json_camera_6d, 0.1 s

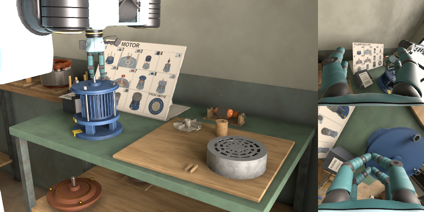R -221 -113 1230, 2 95 32, 13 31 -94, 0, tips 19 -6 130, 19 7 130, -19 5 130, -19 -5 130. L -515 -356 1290, 93 -5 35, 35 -2 -94, 112, tips 19 66 131, 19 -66 131, -19 -66 131, -19 66 131. Base. Camera 472, -1 -95 -32
{"right": {"position": [-0.221, -0.113, 1.230], "rotation": [0.992, -0.058, 0.116, 0.128, 0.314, -0.941], "gripper": 0.000, "thumb": [0.019, -0.006, 0.130], "index": [0.019, 0.007, 0.130], "middle": [-0.019, 0.005, 0.130], "ring": [-0.019, -0.005, 0.130]}, "left": {"position": [-0.515, -0.356, 1.290], "rotation": [-0.059, -0.998, 0.001, 0.352, -0.022, -0.936], "gripper": 0.112, "thumb": [0.019, 0.066, 0.131], "index": [0.019, -0.066, 0.131], "middle": [-0.019, -0.066, 0.131], "ring": [-0.019, 0.066, 0.131]}, "base": [0.000, 0.000, 0.000]}

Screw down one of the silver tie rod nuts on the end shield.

{"right": {"position": [-0.220, -0.113, 1.242], "rotation": [0.873, 0.138, -0.467, -0.487, 0.282, -0.827], "gripper": 0.000, "thumb": [0.018, 0.008, 0.123], "index": [0.019, -0.014, 0.118], "middle": [-0.019, -0.015, 0.119], "ring": [-0.019, 0.015, 0.119]}, "left": {"position": [-0.515, -0.356, 1.290], "rotation": [-0.058, -0.998, 0.000, 0.352, -0.021, -0.936], "gripper": 0.112, "thumb": [0.019, 0.066, 0.131], "index": [0.019, -0.066, 0.131], "middle": [-0.019, -0.066, 0.131], "ring": [-0.019, 0.066, 0.131]}, "base": [0.000, 0.000, 0.000]}
